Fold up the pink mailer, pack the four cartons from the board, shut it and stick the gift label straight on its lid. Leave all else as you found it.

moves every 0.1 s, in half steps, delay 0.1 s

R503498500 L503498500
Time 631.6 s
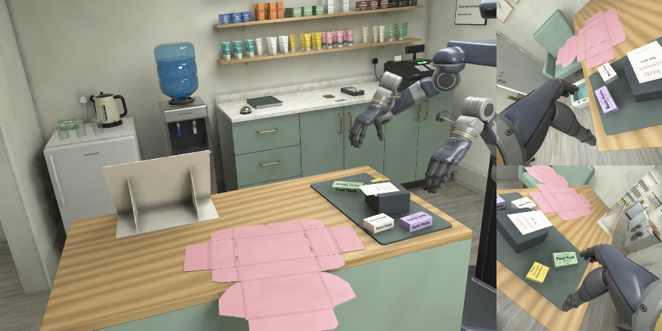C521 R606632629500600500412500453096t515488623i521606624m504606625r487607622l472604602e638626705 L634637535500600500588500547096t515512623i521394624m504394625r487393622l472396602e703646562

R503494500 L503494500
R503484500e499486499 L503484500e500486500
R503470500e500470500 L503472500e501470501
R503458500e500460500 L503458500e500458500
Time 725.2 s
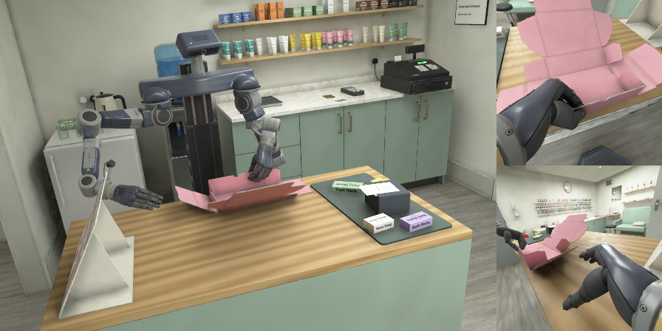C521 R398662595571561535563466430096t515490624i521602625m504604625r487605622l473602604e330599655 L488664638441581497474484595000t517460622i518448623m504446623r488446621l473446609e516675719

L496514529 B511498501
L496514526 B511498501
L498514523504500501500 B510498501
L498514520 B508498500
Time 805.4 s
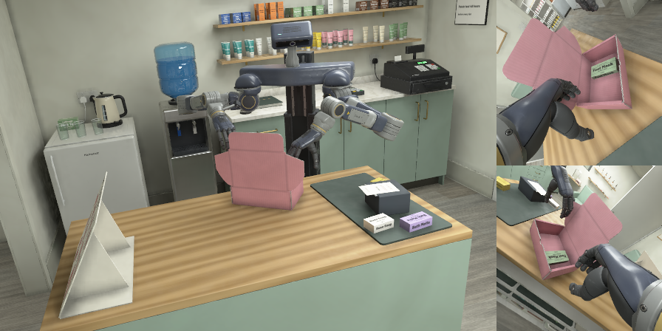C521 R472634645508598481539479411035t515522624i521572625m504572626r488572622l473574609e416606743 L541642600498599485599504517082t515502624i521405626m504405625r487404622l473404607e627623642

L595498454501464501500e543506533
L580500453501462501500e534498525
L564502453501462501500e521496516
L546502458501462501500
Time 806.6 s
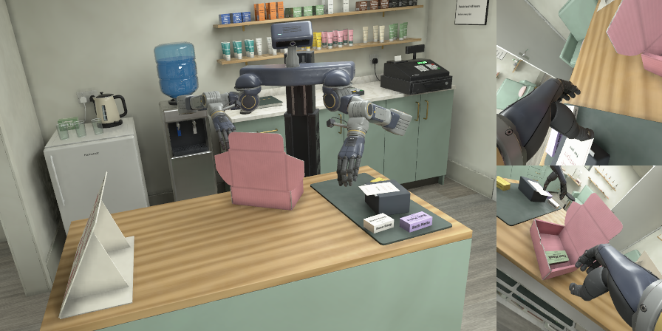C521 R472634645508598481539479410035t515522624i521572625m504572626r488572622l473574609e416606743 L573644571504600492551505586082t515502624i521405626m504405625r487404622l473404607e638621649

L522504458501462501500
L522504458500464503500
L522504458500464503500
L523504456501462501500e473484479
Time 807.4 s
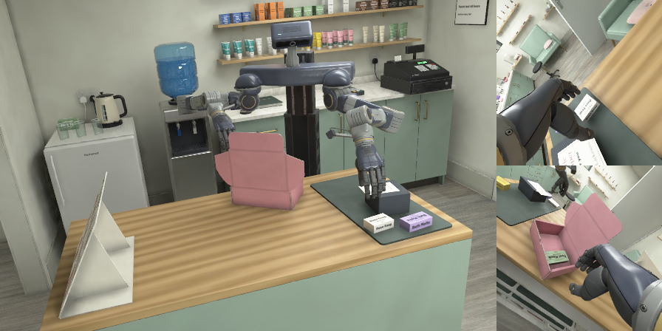C521 R472634645508598481539479410035t515522624i521572625m504572626r488572622l473574609e416606743 L583647552503600498495502600082t515502624i521405626m504405625r487404622l473404607e628616641

L522502458501464501500
L522504458501464501500
L522502461500464503500
L514500478499478501500
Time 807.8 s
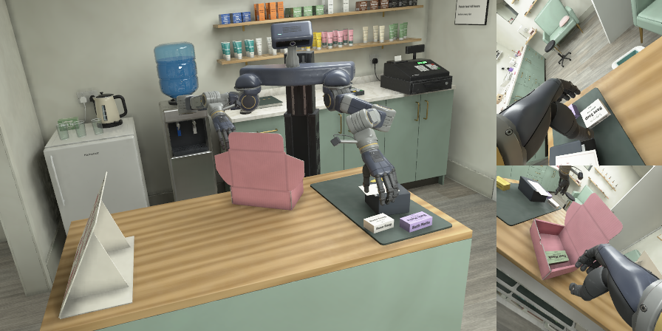C521 R472634645508598481539479410035t515522624i521572625m504572626r488572622l473574609e416606743 L588648542502600501467500594082t515502624i521405626m504405625r487404622l473404607e618612636

hold
hold
L500498503500500500500
hold
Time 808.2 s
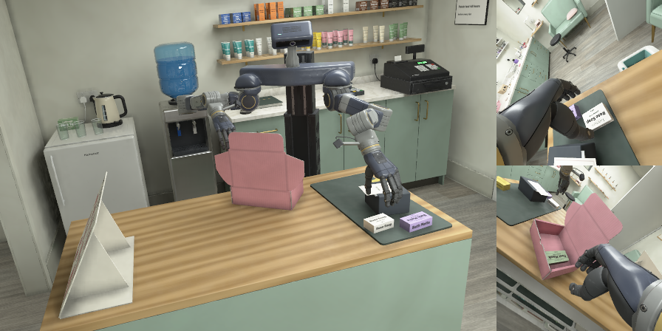C521 R472634645508598481539479411035t515522624i521572625m504572626r488572622l473574609e416606743 L589648540501600500461500592082t515502624i521405626m504405625r487404622l473404607e614611634

hold
hold
hold
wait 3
L502526504t500497500i500501500m500501500r500503500l500502501
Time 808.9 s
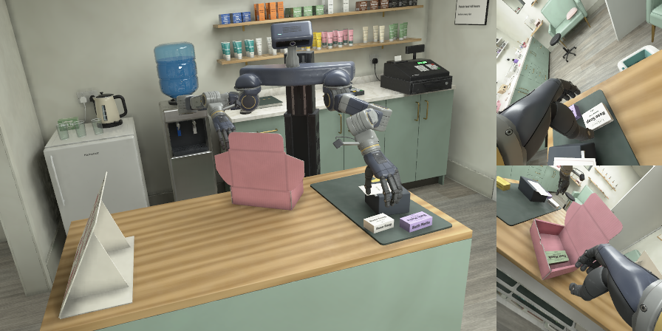C521 R472634645508598481539479410035t515522624i521572625m504572626r488572622l473574609e416606743 L589648540501600501461500592082t515502624i521405626m504405625r487404622l473404607e614611634

L503552506t500492501i500503500m500502500r500504500l500503501
L504558504500498500500t500499500i499500500m500501500
L504548504t500494500i500503500m500502500r500503500l500502501
L502544504t500499500i500503500m500503500
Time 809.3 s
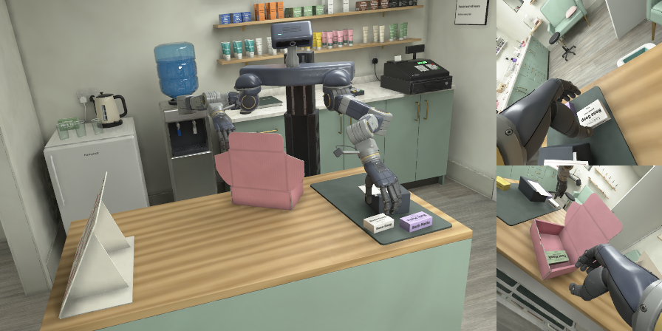C521 R472634645508598481539479410035t515522624i521572625m504572626r488572622l473574609e416606743 L589657540501600501461500592076t515497625i521406626m504406625r487408622l473407608e614615635

L500542503t500497500i500502500m500501500r500503500l500502501
L501540501t500492500i500505500m500504500e496512502
L500536503t500500499i500501500m500501500
L501520501t500494500i500504500m500503500
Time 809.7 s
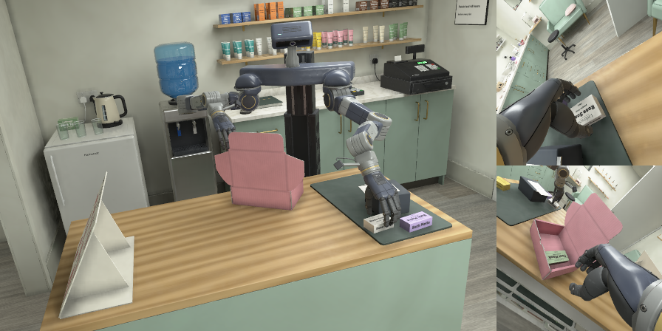C521 R472634645508598481539479410035t515522624i521572625m504572626r488572622l473574609e416606743 L589666540502600501461500592070t515494625i521409626m504408625r488410622l473409608e614620636

L500506503t500504500i500501500m500502500
hold
Lt500497500i500503500m500504500r500504500l500504501
Lt500489500i500511500m500512500r500512500l500512501
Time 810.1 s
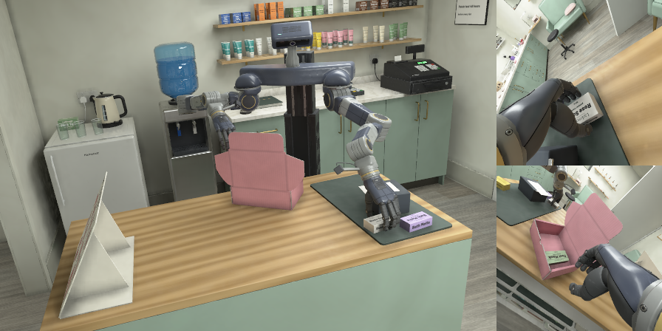C521 R472634645508598481539479410035t515522624i521572625m504572626r488572622l473574609e416606743 L589669540501600501461500592066t515493625i521412626m504411625r488411622l473409609e614621636

Li500511500m500512500r500512500l500512500
Lt500499500i500501500m500501500r500505500l500504499
Lt500495500i500501500m500498500r500501500l500500499
Lt501488498i500504499m500500499r500502500
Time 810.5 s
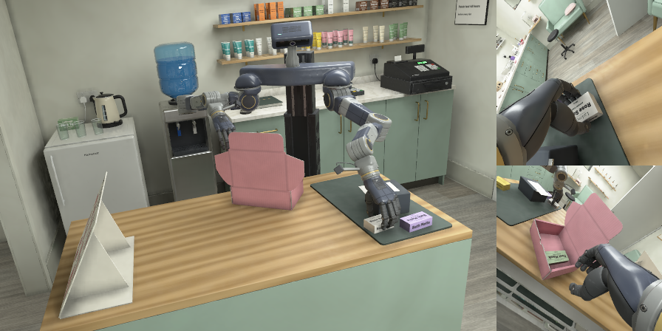C521 R472634645508598481539479410035t515522624i521572625m504572626r488572622l473574609e416606743 L590669540501600501461500592050t515486625i521421626m504421625r488422622l473421609e614621636

Lt501485497i500507499m500503499
Lr500503499
Lt500484498i500511499m500507500r500504499l500505500
Lt500485498
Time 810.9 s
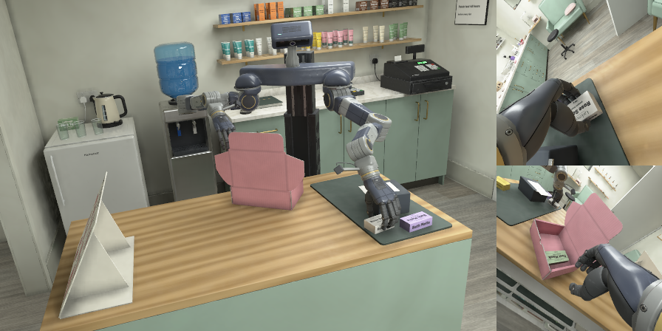C521 R472634645508598481539479410035t515522624i521572625m504572626r488572622l473574609e416606743 L589669540501600501461500592048t516483624i521420625m504420625r487421622l473420609e614621636

Lt500484498i500512499
L500490503t500483497i500510499m500504499
L500454503
L501412501
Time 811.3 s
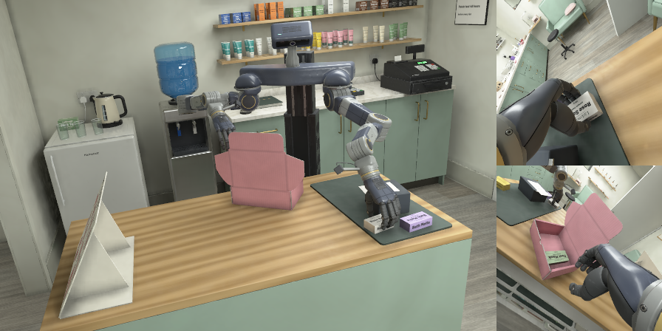C521 R472634645508598481539479410035t515522624i521572625m504572626r488572622l473574609e416606743 L589669540501600501461500592047t516484624i521421625m504422625r487422621l473425609e614621636

L502392504
L498396509500502500500
L491422519500512500500e513462501
L486452530500522500500
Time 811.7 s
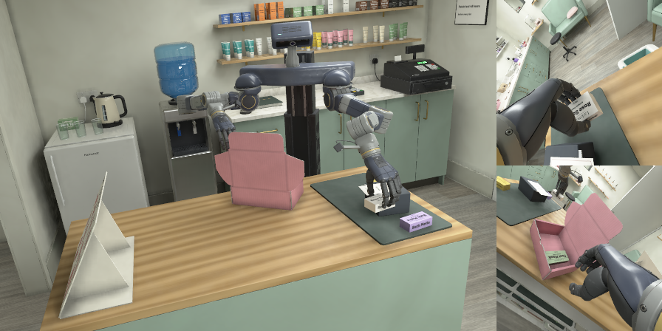C521 R472634645508598481539479410035t515522624i521572625m504572626r488572622l473574609e416606743 L589648541501600500461500592047t516484624i521421625m504421625r487422621l473425609e615612634

L483476536500530500500
L482488541500536500500
L481496542500536500500
L480498544500536500500
